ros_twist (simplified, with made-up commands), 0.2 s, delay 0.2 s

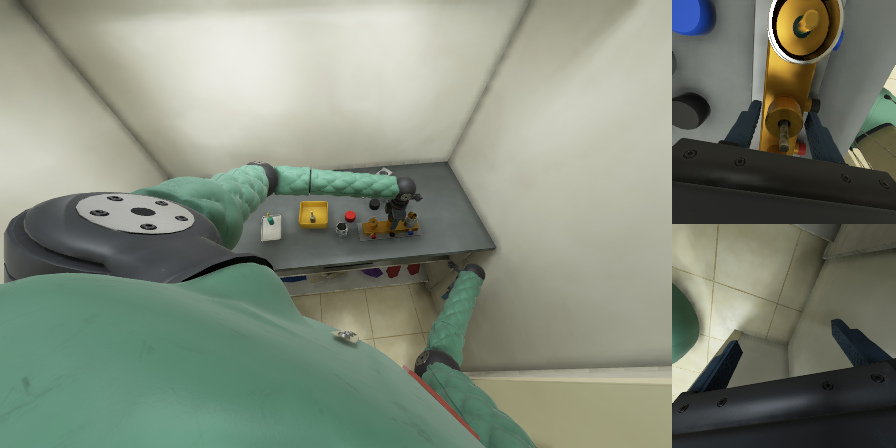R 732 -233 577, 0 0 -100, 95 -30 0, 110. L 728 155 865, 0 0 -100, -81 -59 0, 54. Base. Head 34 55. Camera 124 43 1676, 46 31 -83, 56 -83 0

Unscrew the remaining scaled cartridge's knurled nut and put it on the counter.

right_twist: {linear: {x: 0.000, y: 0.000, z: 0.000}, angular: {x: 0.00, y: 0.00, z: 0.00}}
right_gripper: {position: 0.110}
left_twist: {linear: {x: 0.001, y: 0.001, z: -0.001}, angular: {x: 0.00, y: -0.01, z: -1.96}}
left_gripper: {position: 0.054}
cmd_vel: {linear: {x: 0.000, y: 0.000}, angular: {z: 0.00}}
head: {pan: 0.00, tilt: 0.00}
